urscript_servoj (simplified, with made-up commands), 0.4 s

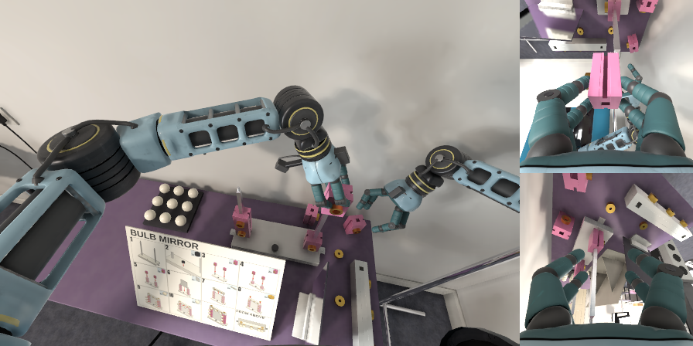R joints 46 74 -68 91 -70 73 -9, 403 -331 978, -14 49 -86, -97 -26 1, 57, tips 18 -37 131, 19 37 131, -19 36 131, -19 -36 131. L joints 82 3 -84 86 -86 68 64, 386 -183 1139, -14 -49 -86, 96 -27 -1, 33, tips 18 23 130, 19 -26 131, -19 -26 131, -19 24 130. Torso joints 853. Base. Head -2 52. Camera 129 -6 1546, 61 -2 -79, -4 -100 0
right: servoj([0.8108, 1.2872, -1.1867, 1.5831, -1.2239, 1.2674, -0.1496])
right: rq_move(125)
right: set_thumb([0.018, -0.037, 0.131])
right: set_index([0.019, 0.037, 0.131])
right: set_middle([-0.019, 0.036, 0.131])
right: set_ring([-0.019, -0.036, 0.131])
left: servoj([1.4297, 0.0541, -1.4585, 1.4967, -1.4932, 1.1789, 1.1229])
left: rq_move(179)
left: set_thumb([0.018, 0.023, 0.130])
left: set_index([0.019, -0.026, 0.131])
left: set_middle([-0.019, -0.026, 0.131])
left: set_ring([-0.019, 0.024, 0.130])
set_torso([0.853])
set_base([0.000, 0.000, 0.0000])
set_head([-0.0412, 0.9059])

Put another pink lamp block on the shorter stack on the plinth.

right: servoj([0.8105, 1.2887, -1.1867, 1.5861, -1.2235, 1.2665, -0.1486])
right: rq_move(124)
left: servoj([1.3925, 0.0143, -1.4721, 1.3746, -1.4915, 1.1583, 1.0227])
left: rq_move(212)
left: set_thumb([0.018, 0.003, 0.123])
left: set_index([0.019, 0.008, 0.116])
left: set_middle([-0.019, 0.006, 0.117])
left: set_ring([-0.019, -0.006, 0.117])
set_base([0.000, 0.000, 0.0003])
